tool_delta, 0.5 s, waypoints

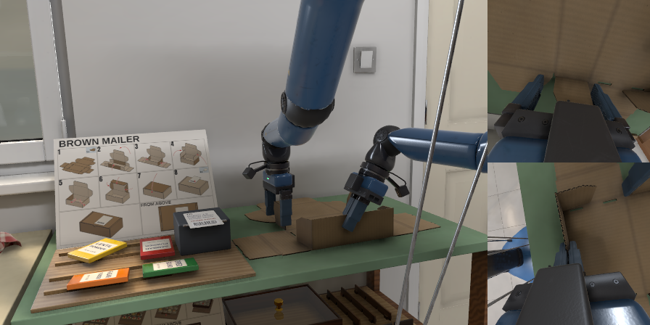R 236 325 955, -49 86 -14, -28 0 96, 7. L 81 344 1103, 0 100 0, 31 0 -95, 94. Base. Camera 376, -1 17 99, 100 4 0

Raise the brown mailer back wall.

R493498510499499501493 L497516496500500500500 B500500500
